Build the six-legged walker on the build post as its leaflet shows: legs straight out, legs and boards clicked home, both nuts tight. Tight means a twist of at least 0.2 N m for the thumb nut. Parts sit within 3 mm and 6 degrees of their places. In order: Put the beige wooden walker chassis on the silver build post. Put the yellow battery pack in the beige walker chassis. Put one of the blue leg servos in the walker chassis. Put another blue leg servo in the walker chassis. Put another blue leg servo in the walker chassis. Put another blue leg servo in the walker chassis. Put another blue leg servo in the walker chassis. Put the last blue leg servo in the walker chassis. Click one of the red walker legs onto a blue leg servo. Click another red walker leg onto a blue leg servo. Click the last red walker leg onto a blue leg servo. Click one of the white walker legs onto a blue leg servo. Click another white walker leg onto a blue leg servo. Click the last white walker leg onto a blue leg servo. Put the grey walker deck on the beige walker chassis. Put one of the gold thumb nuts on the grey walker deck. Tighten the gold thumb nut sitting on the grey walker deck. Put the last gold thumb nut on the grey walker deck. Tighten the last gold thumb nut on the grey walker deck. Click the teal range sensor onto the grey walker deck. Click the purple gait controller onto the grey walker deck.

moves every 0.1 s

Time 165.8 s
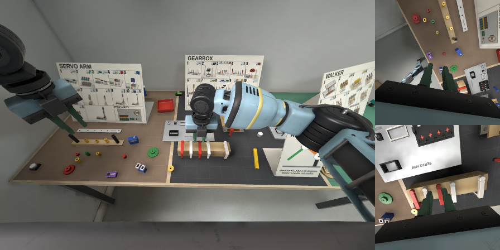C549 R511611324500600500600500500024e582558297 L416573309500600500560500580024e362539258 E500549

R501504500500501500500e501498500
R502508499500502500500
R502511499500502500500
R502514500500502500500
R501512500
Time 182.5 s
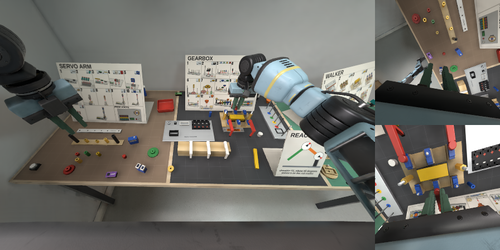C549 R559606371499600500400499503013e583553298 L416573309500600500560500580024e362539258 E500549

hold
hold
R500502500
R500504500
hold
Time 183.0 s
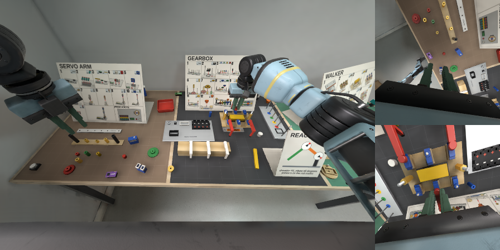C549 R559607371499600500400499503013e583553298 L416573309500600500560500580024e362539258 E500549

R500501500
hold
hold
R500500500500500500514
R500500500500500500511
hold
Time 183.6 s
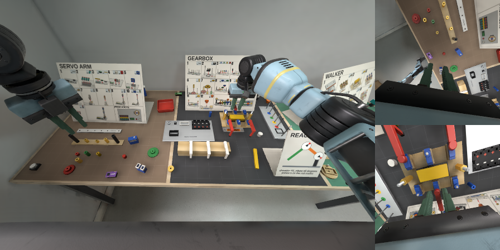C549 R559607371499600500400499503024e583553298 L416573309500600500560500580024e362539258 E500549

hold
R500497500
R500493500
R500487499500499500500
R499479498500496500500
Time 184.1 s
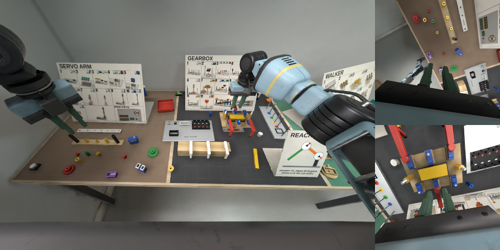C549 R559603370499600500400499501024e584552298 L416573309500600500560500580024e362539258 E500549

R497478494499488500500
R495483489499478500500
R493490485500470500500e516496496
R493496482500464500500e518497495
R492500481499462500500
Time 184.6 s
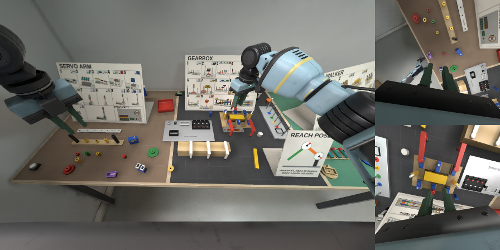C549 R556596363500600500413500451024e591549296 L416573309500600500560500580024e362539258 E500549

R491500481499461500500
R490500480500461500500
R491500480500462500500
R491501481499462500500
R491500481499461500500
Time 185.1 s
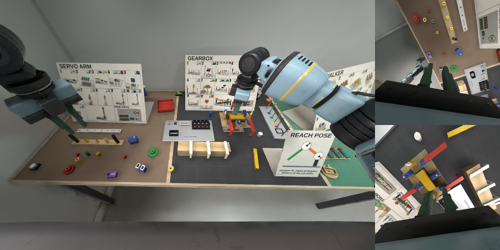C549 R551596352500600500469500405024e598551292 L416573309500600500560500580024e362539258 E500549

R491500481499461500500e510498495
R492500481499461500500
R491499480499461500500
R491500480500461500500
R491500481500461501500
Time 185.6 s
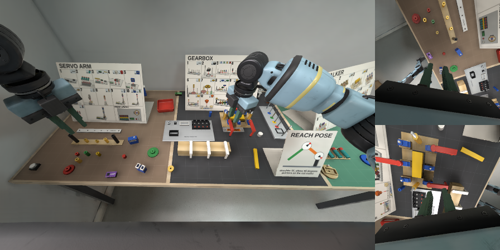C549 R546596341501600501543500410024e603551290 L416573309500600500560500580024e362539258 E500549

R491500481499462500500
R491500481499462500500e505497497
R491501480499461500500
R491500481500461500500
R491501481500462500500
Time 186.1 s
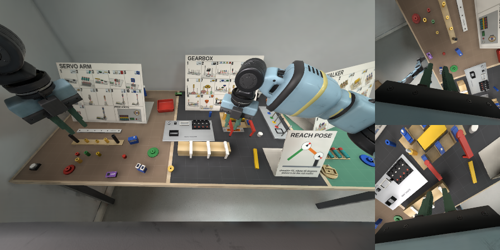C549 R542596331500600500590500456024e605551288 L416573309500600500560500580024e362539258 E500549

R492505483499466500500
R494514486499472500500
R496524491500481500500
R498531495500491500500
R499528498500497500500
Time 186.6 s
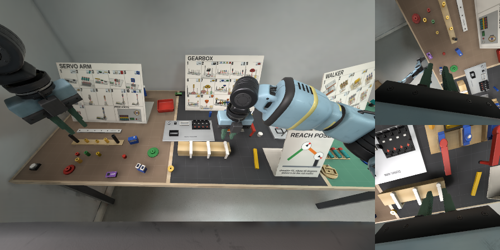C549 R539607324500600500600500500024e606556287 L416573309500600500560500580024e362539258 E500549

R500519500
R500510500
R500504500
hold
hold
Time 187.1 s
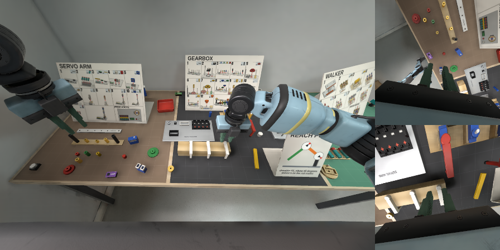C549 R539611325500600500600500500024e606558287 L416573309500600500560500580024e362539258 E500549

R501503499500501501500e502498499
R502507498
R503512498499502501500
R502515498
R501512499500501500500
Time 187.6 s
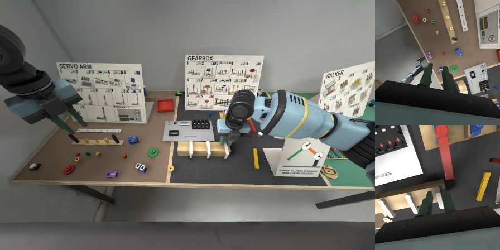C549 R540617324499600499600501497024e607560285 L416573309500600500560500580024e362539258 E500549

R501507500
R501504500
hold
R500500500
hold
R500500500500500500483
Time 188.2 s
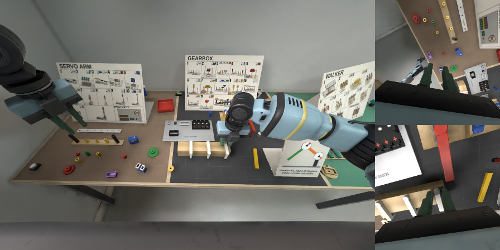C549 R540618324499600500600501497024e607561285 L416573309500600500560500580024e362539258 E500549

hold
R500500500
hold
R500499500
R500495500
R500489500
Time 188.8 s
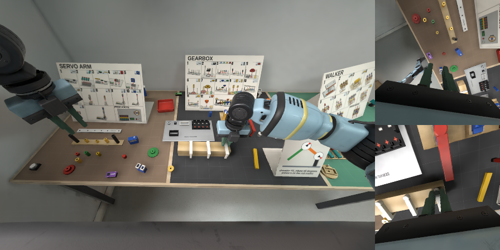C549 R540617324499600500600501497013e607561285 L416573309500600500560500580024e362539258 E500549

R500478500
R500466500
R499456500
R500451501
R503453505e501475503
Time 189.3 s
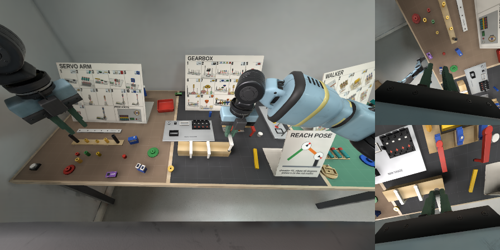C549 R540598324499600500600501497013e607552287 L416573309500600500560500580024e362539258 E500549

R508460511
R517474522
R525487531
R530496537
R530502539
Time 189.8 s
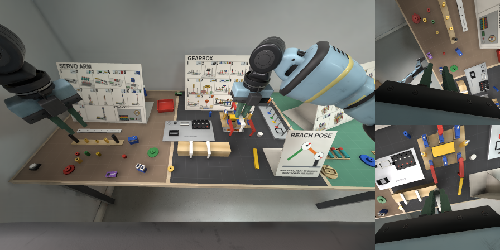C549 R550585337499600499600501497013e607545287 L416573309500600500560500580024e362539258 E500549

R524513532
R517524523
R509533512
R503535504
R501527500e501507499
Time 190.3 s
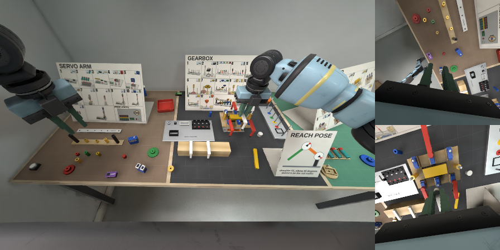C549 R558598348499600500600501497013e606551288 L416573309500600500560500580024e362539258 E500549

R500515500e501503499
R500506500
hold
hold
hold
R500503499
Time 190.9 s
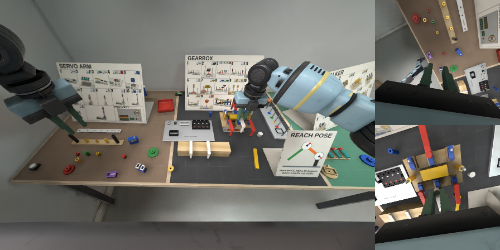C549 R558602348499600500600501497013e607552287 L416573309500600500560500580024e362539258 E500549

R500505498
R501507497
R501509497500499500500
R501509498
R500508500
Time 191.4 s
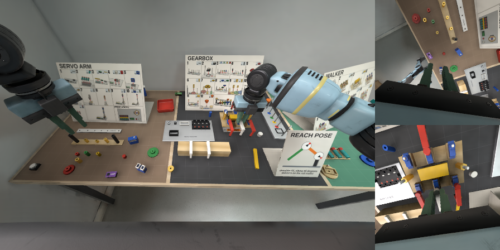C549 R559606347499600500600501498013e607553287 L416573309500600500560500580024e362539258 E500549

R500507500
R500508500
hold
hold
R500499501
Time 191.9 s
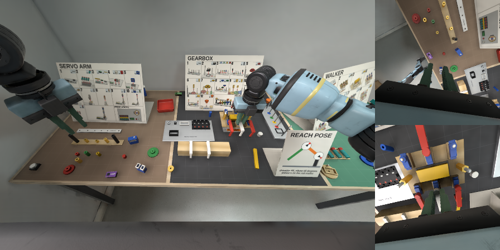C549 R559607347499600500600501498013e607554287 L416573309500600500560500580024e362539258 E500549

R500496501
R500495500
hold
R500499500
hold
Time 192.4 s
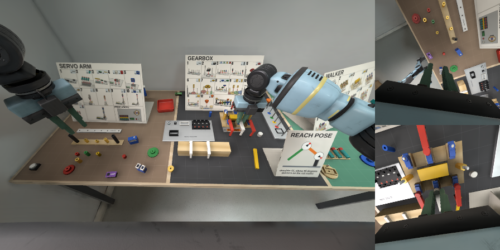C549 R559606347499600500600501498013e607554286 L416573309500600500560500580024e362539258 E500549

hold
R500502500
R500504500
hold
hold
